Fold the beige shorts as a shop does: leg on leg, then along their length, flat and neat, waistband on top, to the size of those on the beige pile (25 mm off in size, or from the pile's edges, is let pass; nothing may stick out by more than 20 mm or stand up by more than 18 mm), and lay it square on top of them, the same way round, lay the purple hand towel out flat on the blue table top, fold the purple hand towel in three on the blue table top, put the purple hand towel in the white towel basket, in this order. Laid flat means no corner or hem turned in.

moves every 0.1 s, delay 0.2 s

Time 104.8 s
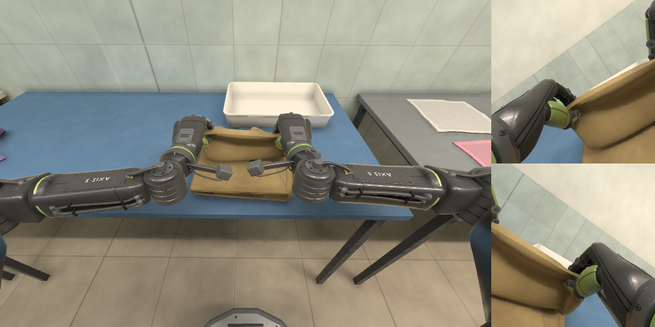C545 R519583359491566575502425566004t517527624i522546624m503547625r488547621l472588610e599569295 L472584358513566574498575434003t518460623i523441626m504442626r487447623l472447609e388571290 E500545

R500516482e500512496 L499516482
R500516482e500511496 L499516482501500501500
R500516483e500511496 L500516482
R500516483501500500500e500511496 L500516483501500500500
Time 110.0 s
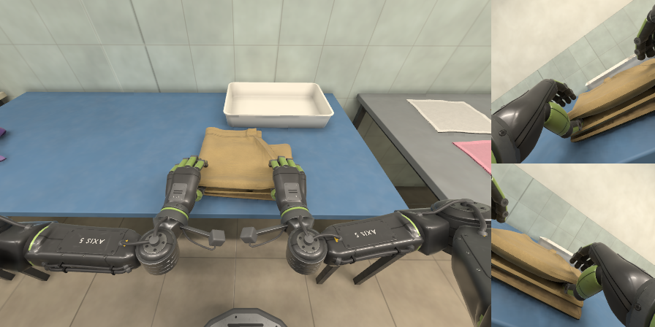C545 R516602339490563577502423564045t515519624i521580625m504578625r487576622l472581609e596585292 L468602338513563576498577436046t515481623i521420625m504420625r488421622l472419609e385581282 E500545

R500500501t499490500 L500499502
R501499501 L501499502
R501498502t499491500 L501499502
R500498502 L501498503t498507500
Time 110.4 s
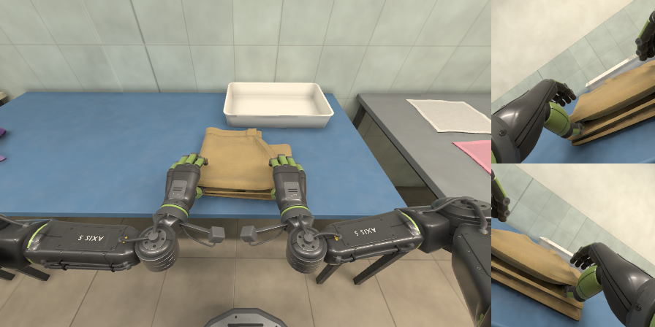C545 R516601339490563577502423564049t515515624i521579625m504579625r488580621l472582609e596583292 L468600339513564576498577436052t516487624i521420625m504420625r488420622l473418610e385581282 E500545

R500499502
R501499502t499495501 L500499502t499504500
R501499501 Lt499502500e501497502
R501500499t499497501 L500500499500499500500t499501500
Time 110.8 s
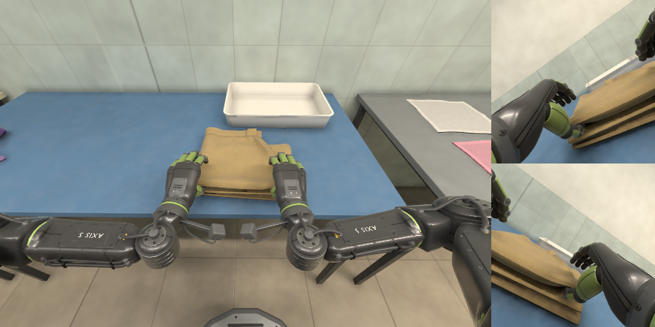C545 R516600340490564577502423564054t515511624i521579625m504579625r488580621l472582609e596583293 L469600340513564576498577436055t515491624i521420625m504420625r488420622l473418610e385580283 E500545

R501501496t499499500 L501500496500498500500t499499500
R501501493 L501500493500498500500t499499500
R500500490t499499500 L501499490500497500500t499499500
R500499489500498500500 L501499489500497500500t500499500
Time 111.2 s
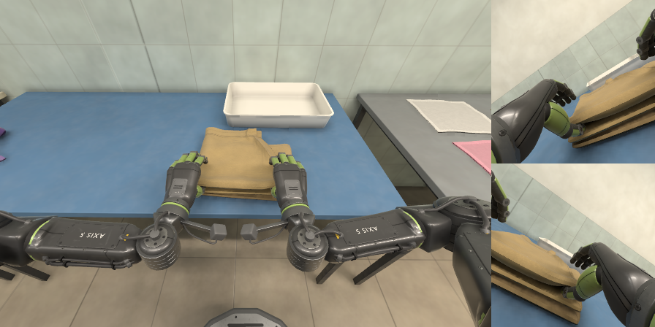C545 R516600338490564577502423564052t515512625i521579625m504579625r488580621l472582609e596583292 L468600338511564576500577436054t514489625i521420625m504420625r488420622l473418610e386581283 E500545

R500499489500496500500t499500500 L500499489500497500500t501497500
R501499489500496500500e506496497 L501499489500496500500t501497500
R501499488500496500500t500502500 L501499488500496500500
R501499488500496500500t501503500 L501499487500496501500
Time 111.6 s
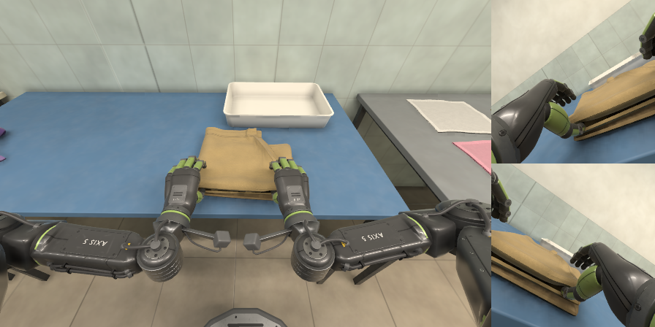C545 R516600334487564576500423564053t514511625i521579625m504579625r488580621l472582609e598583291 L468600334507564576503576436052t515487625i521420625m504420625r488420622l473418610e388584284 E500545

R501499488500496500500 L501499488501496501500e509506506
R500499492 L500499493
L500499497
hold
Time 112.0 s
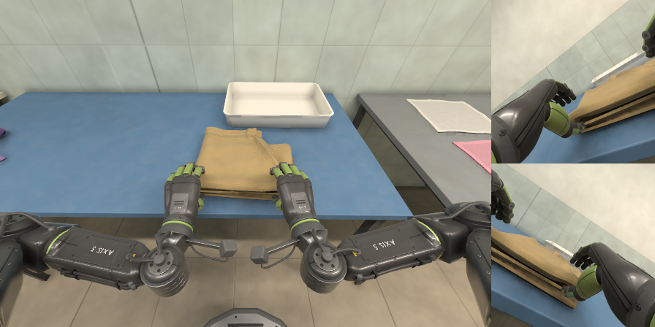C545 R516600330483564575496423564050t515514625i521579625m504579625r488580621l472582609e600583289 L468600329503564577506577436051t515486625i521420625m504420625r488420622l473418610e391587286 E500545

hold
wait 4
L501500500
hold
L500499499
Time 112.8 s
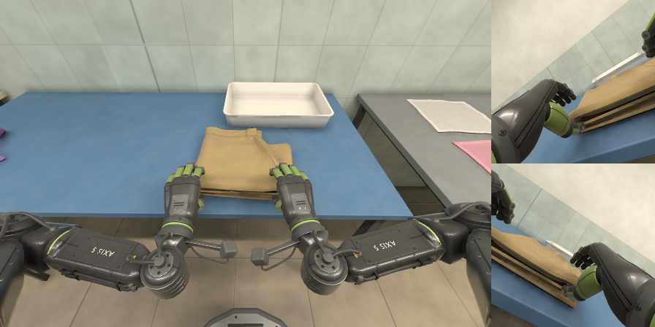C545 R516600330483564575496423564050t515514625i521579625m504579625r488580621l472582609e600583289 L468600329503564577506577436051t515486625i521420625m504420625r488420622l473418610e392587286 E500545

hold
L500498500499500499500
R499497500498500500500 L501496501498499499500
R497493501495501500500 L501492504496498500500
R496489502493502499500 L502488507493497499500
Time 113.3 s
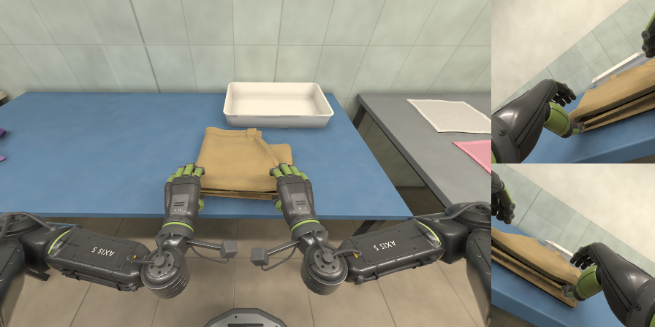C545 R516600330484564575496424565050t515514625i521579625m504579625r488580621l472582609e600583289 L469600330503565576506576435051t515486625i521420625m504420625r488420622l473418610e392587286 E500545

R495487503491502499500 L502487507490497498500
R494488503489502499500 L502487506489497498500
R494491501488502499500 L501490505488497499500
R495495500486502499500e489489512 L501495502486498499500
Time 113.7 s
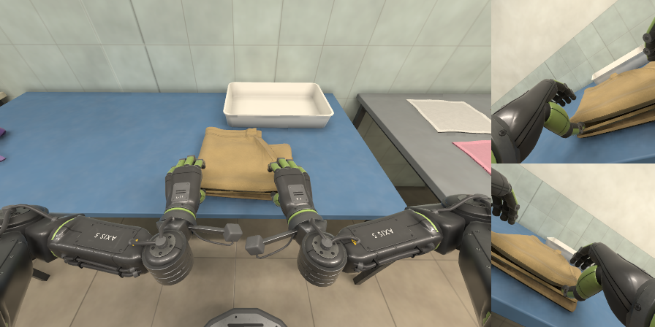C545 R514596331486573567497432574050t515514625i521579625m504579625r488580621l472582609e596579294 L469596332501573568510568427051t515486625i521420625m504420625r488420622l473418610e395584290 E500545

R495498499485502499500 L499498499485500498500
R495500497485501499500 L498499497485501497500e496492501
R494500495484501499500 L497501496485501497500
R495501494484501500500 L497502495485501498500
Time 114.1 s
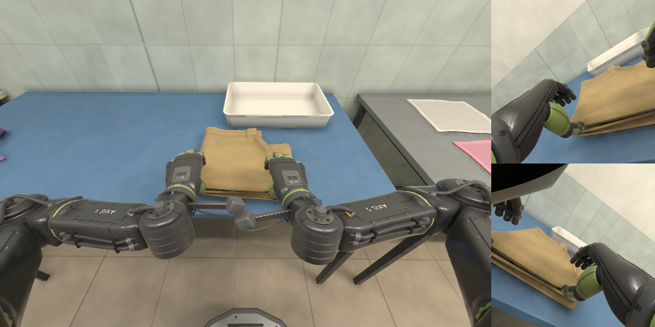C545 R511595330488586550499450586050t515514625i521579625m504579625r488580621l472582609e592576298 L469594332502586551513550414051t515486625i521420625m504420625r488420622l473418610e396581292 E500545

R495502494484501500500 L498503495484501498500
R497503495484501500500 L498503495484501497500
R498503496485501500500 L498504496485501497500
R499504498487501500500e497497502 L499504498487501498500
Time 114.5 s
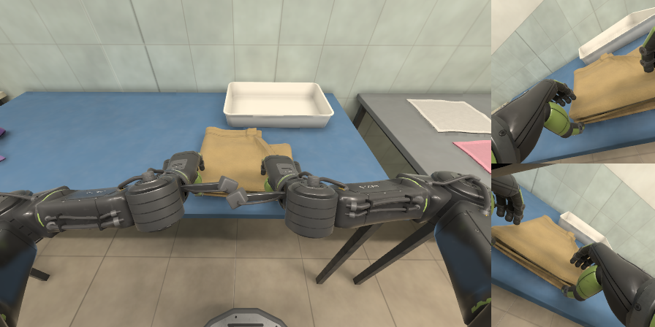C545 R509596327489596528500472596050t515514625i521579625m504579625r488580621l472582609e588575301 L468596330506596529513528405051t515486625i521420625m504420625r488420622l473418610e394579292 E500545

R499506499490500500500e499498501 L500506499490500499500
R500508499e500501499 L500508499
R501509499 L500509499
R500509499 L500509499
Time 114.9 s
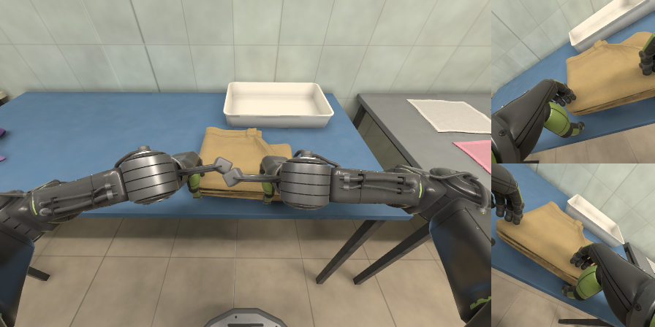C545 R509599326489599510501490599050t515514625i521579625m504579625r488580621l472582609e588575301 L468599328509599512513510401051t515486625i521420625m504420625r488420622l473418610e394580291 E500545

R500509499 L500509499
R500508499 L500508499
R500505499 L500505500
R501503500m500501500 L500504499
